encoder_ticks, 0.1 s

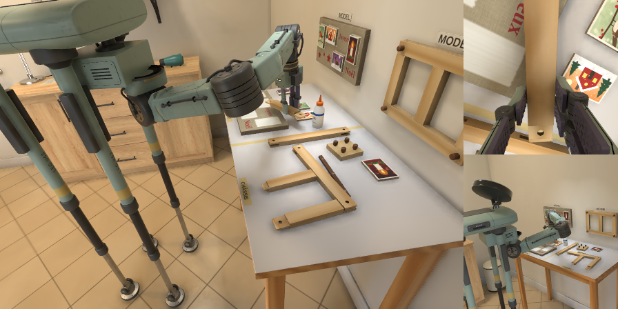R joints 36 105 -81 109 105 -90 126, 667 177 69, 7 5 -100, 77 63 8, 31. Torso joints 561. Base. Camera 598 -685 478, -16 80 -58, 99 12 -10
2455,3248,1132,3289,3241,1027,3481,31,561,0,0,2048

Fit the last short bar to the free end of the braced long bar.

2564,3220,1171,3369,3257,1006,3247,1,561,0,0,2048
